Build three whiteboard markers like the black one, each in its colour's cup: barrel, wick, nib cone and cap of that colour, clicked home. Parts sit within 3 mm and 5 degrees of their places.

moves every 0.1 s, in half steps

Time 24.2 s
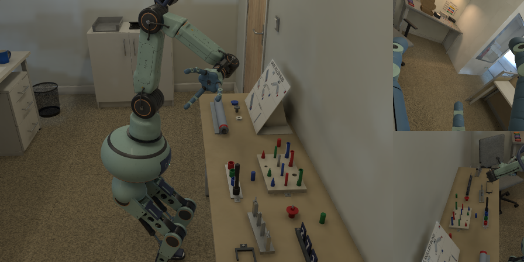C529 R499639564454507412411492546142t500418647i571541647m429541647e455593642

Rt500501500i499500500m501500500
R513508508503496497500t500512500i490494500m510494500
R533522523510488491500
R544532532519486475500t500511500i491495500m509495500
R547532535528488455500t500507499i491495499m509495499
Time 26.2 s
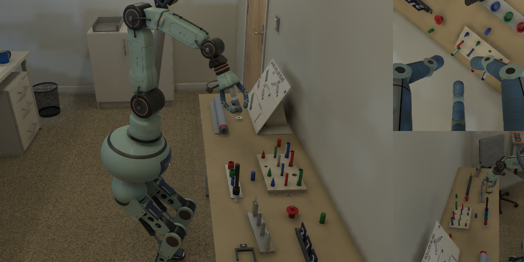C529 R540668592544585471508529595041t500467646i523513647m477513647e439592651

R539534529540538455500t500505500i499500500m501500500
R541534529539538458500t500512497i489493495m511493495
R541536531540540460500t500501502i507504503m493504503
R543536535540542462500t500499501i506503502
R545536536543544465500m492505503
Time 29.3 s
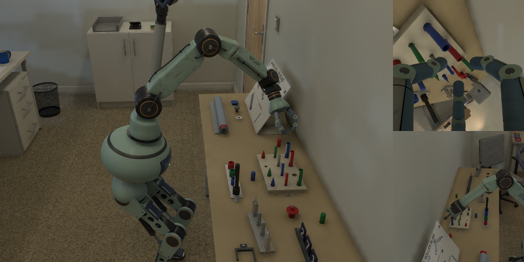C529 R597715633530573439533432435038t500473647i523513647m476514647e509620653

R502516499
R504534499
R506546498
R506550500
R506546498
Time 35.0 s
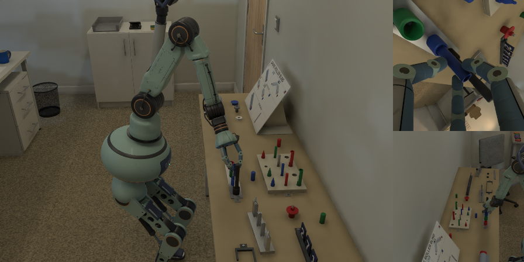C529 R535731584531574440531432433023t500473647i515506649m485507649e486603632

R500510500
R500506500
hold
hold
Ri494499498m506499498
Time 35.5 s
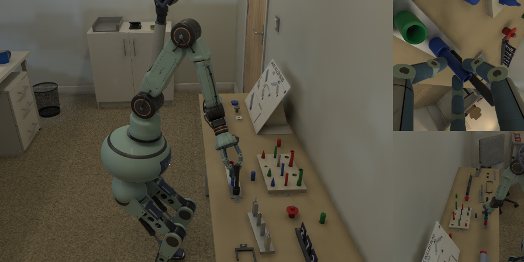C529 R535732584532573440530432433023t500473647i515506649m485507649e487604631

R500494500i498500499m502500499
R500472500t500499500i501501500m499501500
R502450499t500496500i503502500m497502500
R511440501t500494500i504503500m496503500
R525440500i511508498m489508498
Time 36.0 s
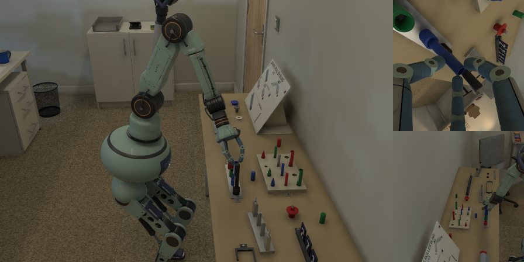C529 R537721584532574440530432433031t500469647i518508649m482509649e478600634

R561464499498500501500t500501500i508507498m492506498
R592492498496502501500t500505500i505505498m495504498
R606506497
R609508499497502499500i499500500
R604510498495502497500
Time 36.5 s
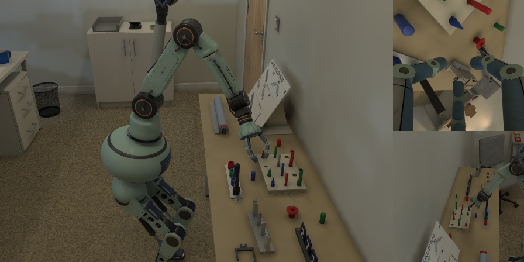C529 R560720584530572438530431434039t500473647i524514647m476514647e489605634

R604510498m501500500
R606510497496500499500
R606510497496502499500
R602510498
R594510499497500499500
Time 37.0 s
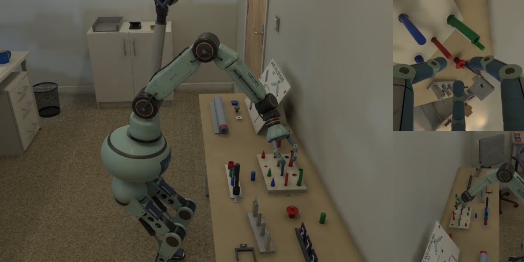C529 R591723583529570435529429436038t500473647i523513647m477513646e507619633

R577510498497500499500
R558510498
R531506498
R508502499499500498500
hold
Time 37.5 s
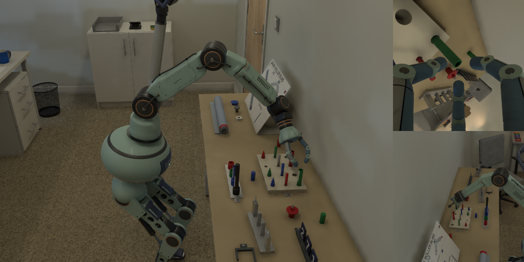C529 R601725583528570434528428436038t500473647i523513647m477513646e515628633

hold
hold
hold
hold
hold
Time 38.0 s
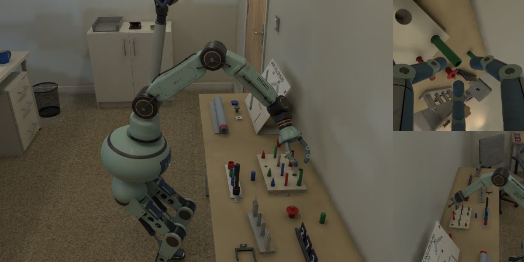C529 R601725583529570434528428436038t500473647i523513647m477513646e515627633

R503518489
R504536480
R505542482
R503536491
R501522497
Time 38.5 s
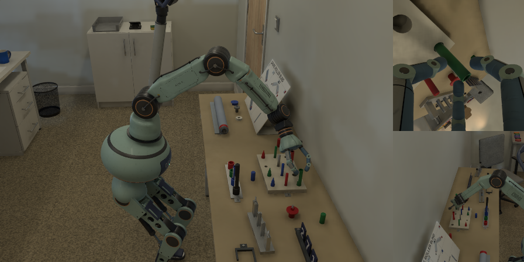C529 R602733580529570434528428436038t500473647i523513647m477513646e518633631

hold
hold
hold
Ri496498501m504498501
hold
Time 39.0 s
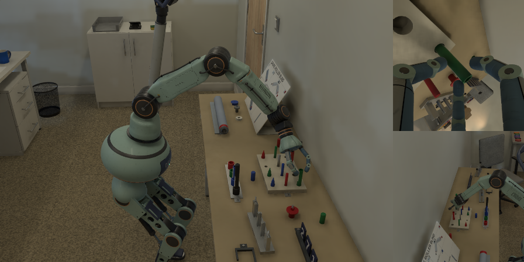C529 R602733580529570434528428436036t500473647i522513647m478513647e519633631

Ri496498501m504498501
Ri496498501m504497501
Ri496498501m504497501
Ri496498501m504497501
Ri495497500m505497500
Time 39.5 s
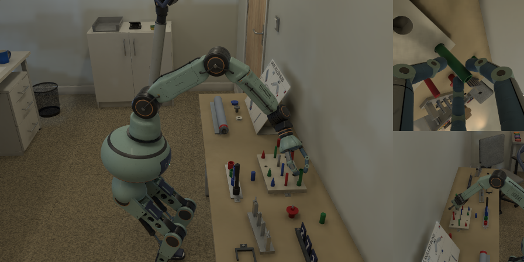C529 R602733580529570434528428436027t500473647i517510649m484509649e519633631

Ri494496499m506497499
Ri493496498m507496498
Ri492495497m508496497
R500502500i492497497m507497497
Ri493498497m507498498
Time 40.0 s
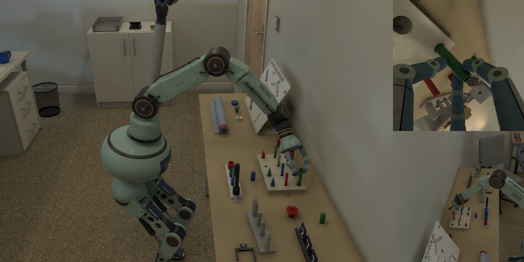C529 R602733580529569434528428436023t500473647i515507649m485507649e519633631

R500498500m507499498
R500482500
R500460500
R500436500
R492422502
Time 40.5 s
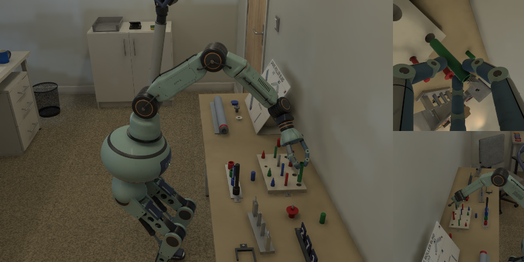C529 R602725580529570434528428436023t500473647i515507649m485507649e515629631

R466428511
R435442519
R414468526
R401490532
R397504533
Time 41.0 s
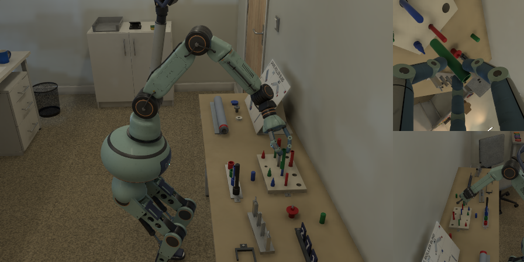C529 R581712586530569434528428437023t500473647i515507649m485507649e500612635

R397510533
R397512531
R397512531
R397514533
R397516533
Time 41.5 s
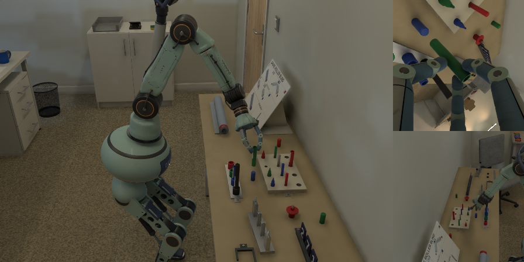C529 R553715595530569434528428437023t500473647i515507648m485507649e485602638

R402518529
R414520526
R433526521
R456530514
R479520507
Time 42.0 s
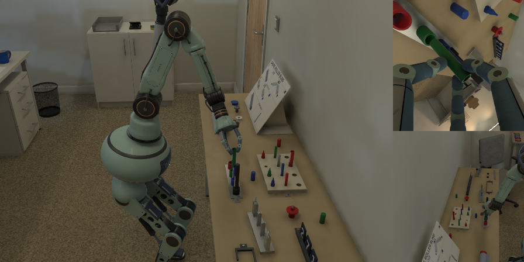C529 R535721600529569434528428437023t500473647i515506648m485507649e478599640

hold
hold
R500500500
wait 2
R501504496
R501506491502500499500
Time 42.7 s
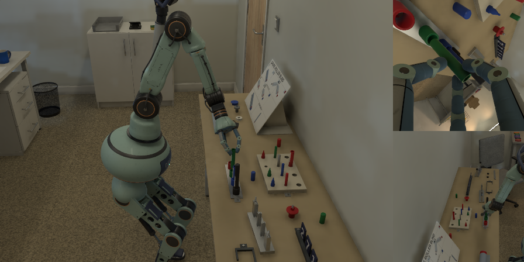C529 R534722600529569434528428436023t500473647i515506648m485507649e479599640

R501506491
R501506496503500501500
R499512498
R499518498
R500524500
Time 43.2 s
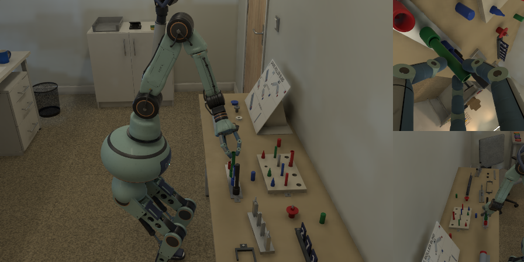C529 R534725599528571435528429435023t500473647i515507648m485507649e482601639

R500526500
R500528500
R500526500
R500518500
R500510500
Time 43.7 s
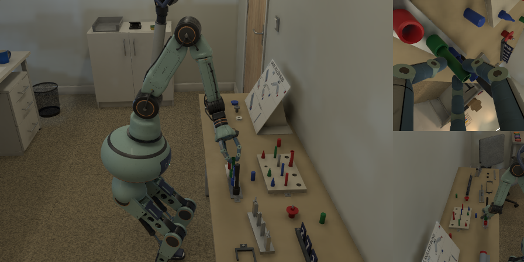C529 R535732599528571435528429435023t500473647i515507648m485507649e489605639

R500504500
R500502500
hold
hold
Ri497499499m504499499
R500494500i499500500m501500500
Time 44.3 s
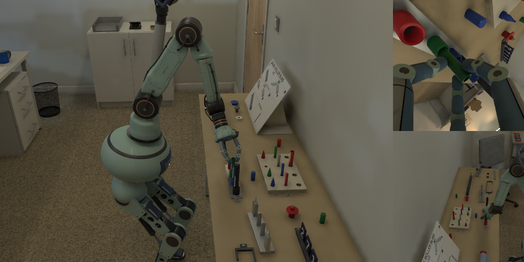C529 R535732599529571435528429435023t500473647i515506649m485507649e490605639

R500472500t500498500i502501500m498501500
R502450499t500495500i504503500m496502500
R509438501500496500500t500493500i511507498m490507498
R520440504499490498500t500498500i510507498m490507498
R533462504499478498500t500503500i506505499m494505498
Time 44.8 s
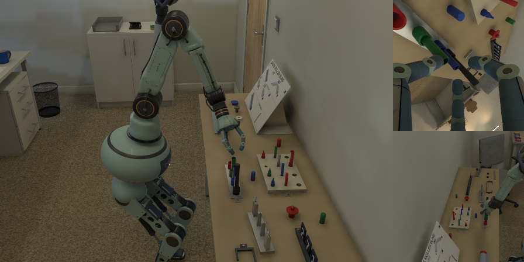C529 R538718599533570437531429437041t500468647i524512647m476513648e476598640

R539490504500468500500t500506500m498502499
R541500504500464500500i499501500
R539502504499464498500m501500500
R537502505499464498500
R535504505499466498500
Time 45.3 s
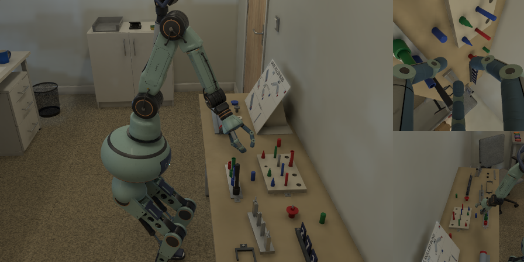C529 R549719601552570451550429451038t500473647i524514647m476513647e475598638

R537504505499464498500
R537504505499464498500
R533504504499466498500
R530502503499468498500
R530502503499470498500
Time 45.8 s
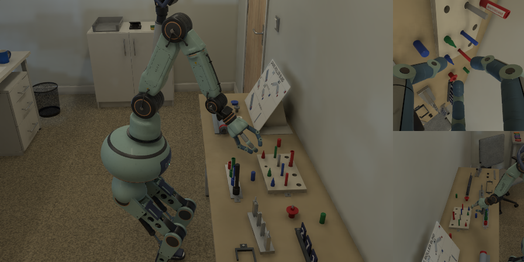C529 R559720602566569469561428468038t500473647i524514647m476513647e478599635

R530502503498472501500
R530504503498470501500
R530504503499470498500
R533504504499468498500
R535502504499468498500
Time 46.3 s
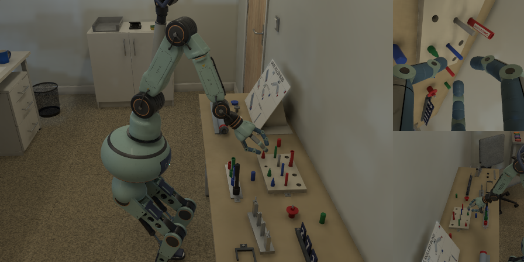C529 R568721604572568488567427487038t500473647i524514647m476513647e483602630

R532504502499468498500
R530504503500470500500
R533504504500468500500
R537504505499466498500
R539506504499464498500
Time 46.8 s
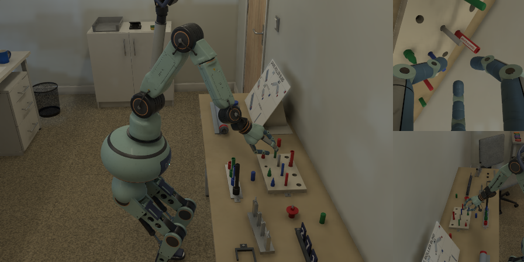C529 R578722605573568510567426508038t500473647i524514647m476513647e489607625

R539504504497462499500
R539504502497462499500
R539506504499464498500
R541506504500464500500
R543506503500466500500
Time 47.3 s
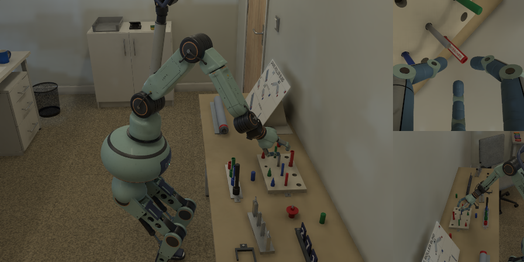C529 R589723607566567534560426531038t500473647i524514647m476513647e497615617

R544510505499474498500
R542510507499484498500
R527506504500492500500
R509502501
hold
